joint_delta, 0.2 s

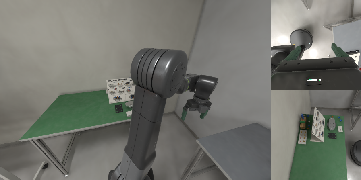R joints 51 20 81 0 79 -51, 286 -388 1142, 0 0 -100, 0 -100 0, 110. Torso joints 485. Base. Camera -81 -11 1553, 87 -7 -49, -8 -100 0

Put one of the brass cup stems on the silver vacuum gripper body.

R499499502499499501500 B521519505
